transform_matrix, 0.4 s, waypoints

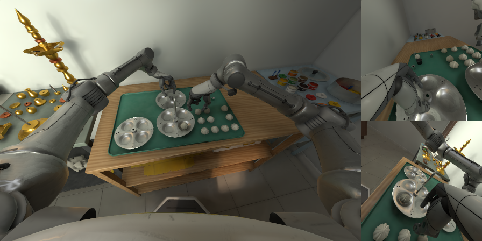R 546 -69 118, 0 0 -100, 7 100 0, 27, tips 14 21 134, 16 81 135, 7 47 80, -11 43 71. L 745 83 56, -36 -19 -91, -47 88 0, 24, tips 14 -23 135, 17 -78 136, 7 -47 80, -11 -43 71. Camera 133 1 536, 63 1 -78, 2 -100 0
right matrix: -0.997 0.073 0.000 0.546 0.073 0.997 0.002 -0.069 0.000 0.002 -1.000 0.118; gripper: 0.027; thumb: 0.014 0.021 0.134; index: 0.016 0.081 0.135; middle: 0.007 0.047 0.080; ring: -0.011 0.043 0.071
left matrix: -0.805 -0.473 -0.358 0.745 -0.432 0.881 -0.193 0.083 0.407 -0.001 -0.914 0.056; gripper: 0.024; thumb: 0.014 -0.023 0.135; index: 0.017 -0.078 0.136; middle: 0.007 -0.047 0.080; ring: -0.011 -0.043 0.071

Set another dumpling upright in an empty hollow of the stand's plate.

right matrix: -0.863 0.456 -0.217 0.609 0.443 0.890 0.110 -0.122 0.243 -0.002 -0.970 0.087; index: 0.016 0.080 0.135
left matrix: -0.805 -0.473 -0.358 0.745 -0.432 0.881 -0.193 0.083 0.407 -0.001 -0.913 0.056; index: 0.016 -0.077 0.136; middle: 0.007 -0.047 0.081
